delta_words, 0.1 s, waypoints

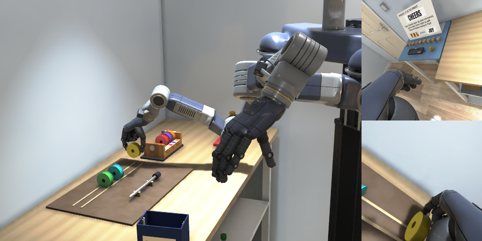R -196 601 1694, 0 100 1, -91 0 42, 32, tips 15 15 124, 15 79 125, 6 44 68, -10 40 61, -21 40 55. L 112 343 842, 0 100 0, 92 0 39, 96, tips 15 12 123, 21 -106 124, 4 -106 125, -13 -107 122, -28 -104 102. Base. Camera 682, -1 28 96, 100 3 0

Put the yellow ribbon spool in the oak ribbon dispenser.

R right 20 up 45 away 32 tipnear 1 close 14t501518497i502482497m500500497r500501497l500501498 L right 0 tipaway 0 B500500500
